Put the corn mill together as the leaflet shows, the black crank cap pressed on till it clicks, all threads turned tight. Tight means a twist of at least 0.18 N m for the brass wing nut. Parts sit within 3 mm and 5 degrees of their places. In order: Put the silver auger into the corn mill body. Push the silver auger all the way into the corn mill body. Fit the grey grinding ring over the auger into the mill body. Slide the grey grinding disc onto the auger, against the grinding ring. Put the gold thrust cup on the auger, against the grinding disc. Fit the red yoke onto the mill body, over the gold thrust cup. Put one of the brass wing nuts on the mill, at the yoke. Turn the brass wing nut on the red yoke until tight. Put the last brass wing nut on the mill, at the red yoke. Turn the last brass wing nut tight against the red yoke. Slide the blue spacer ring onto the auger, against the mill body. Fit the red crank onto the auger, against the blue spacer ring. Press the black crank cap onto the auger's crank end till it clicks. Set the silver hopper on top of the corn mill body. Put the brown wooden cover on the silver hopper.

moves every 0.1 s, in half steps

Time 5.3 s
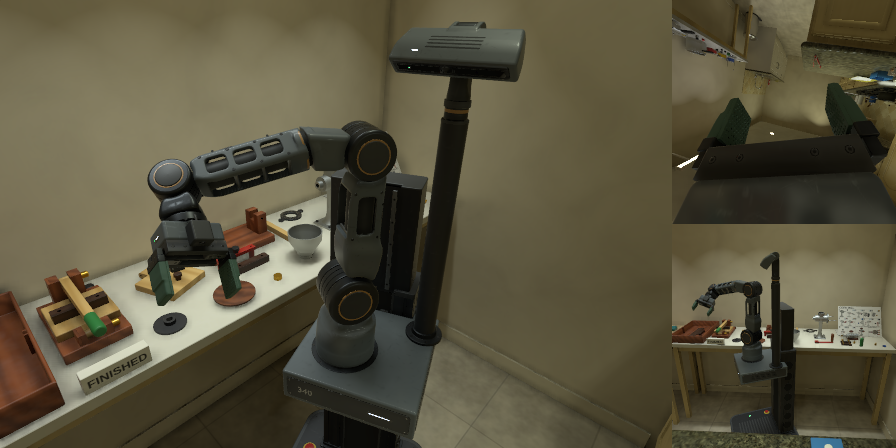C527 R454591365537558427570534563094e515553429

B500500524
B500500520
B500500515
R498500500 B500500510
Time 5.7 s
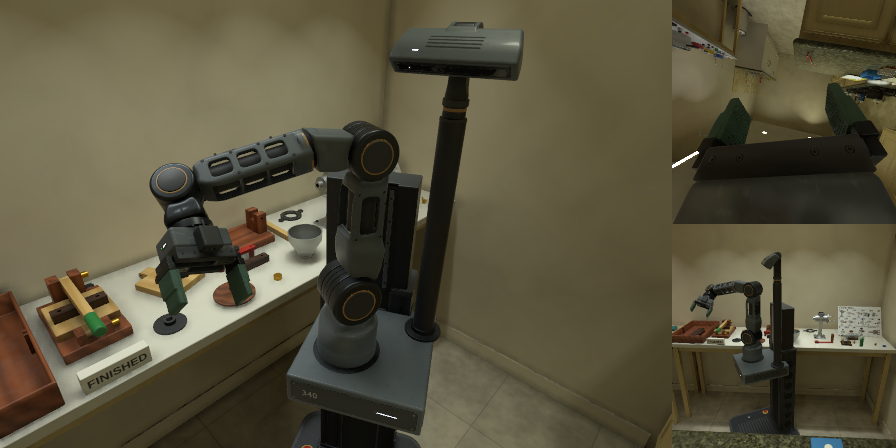C527 R459591362542558430566534567094e516553429

B500500506
B499500502
B495500498
B489500494
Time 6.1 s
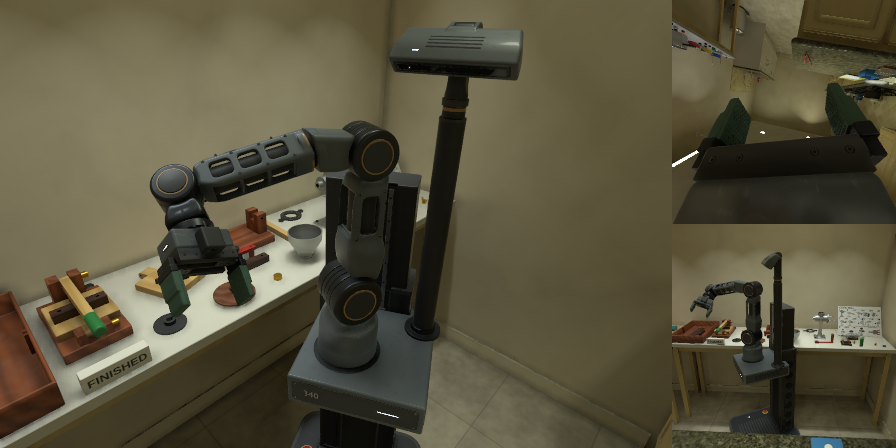C527 R460591362542558430565534568094e516553430

B482500491
B475500488
B468500486
B462501484
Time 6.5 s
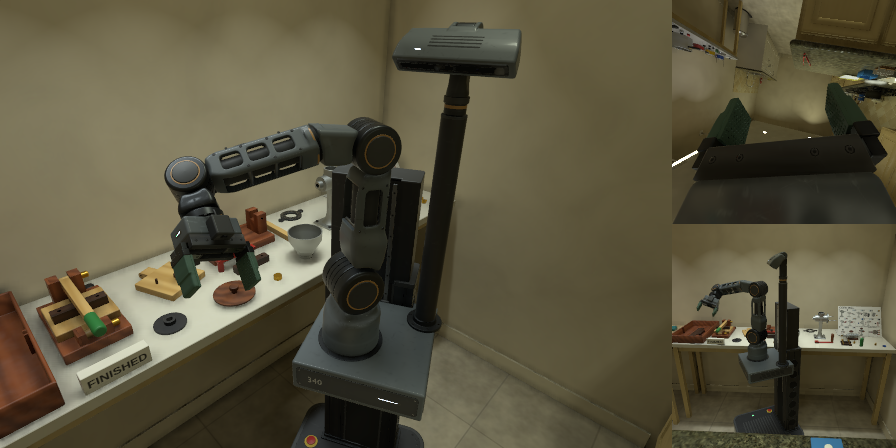C527 R461591374540558429568534566094e519553440

B457501482
B452501481
B447501479
B443501476
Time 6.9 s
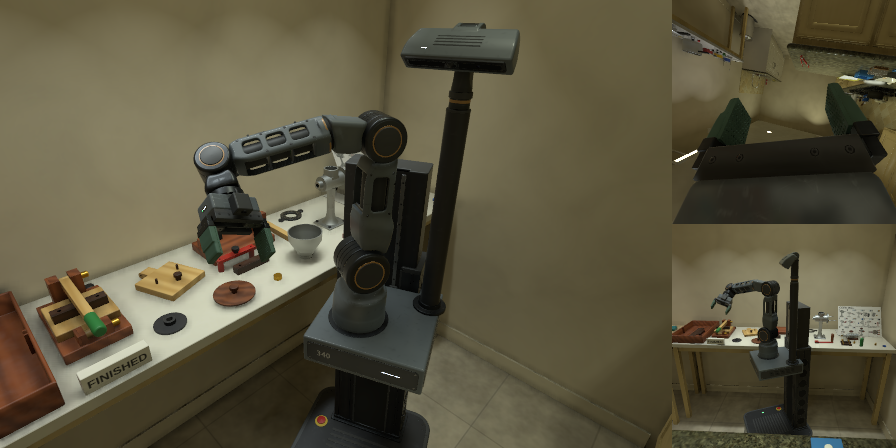C527 R463591397536558427572534561094e525553460

R500498502 B439502475
B436502474
B433502474
B431502473
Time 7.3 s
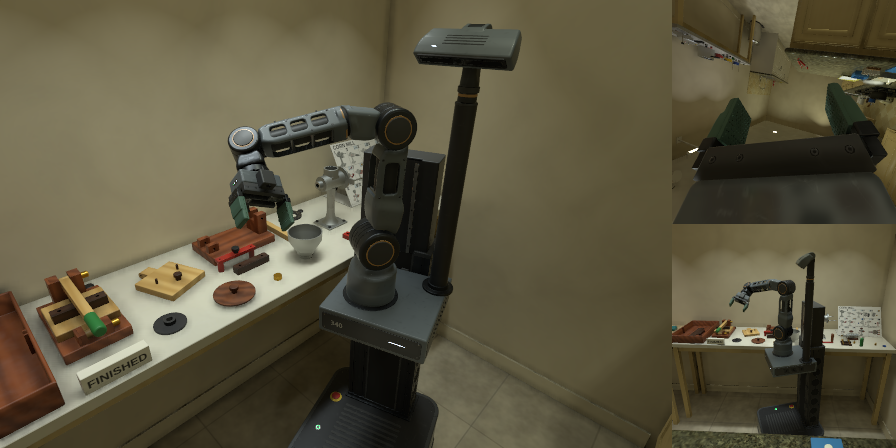C527 R469591429529558424576534555094e536553486

B430502472
B430502472
B429502472
B430502471
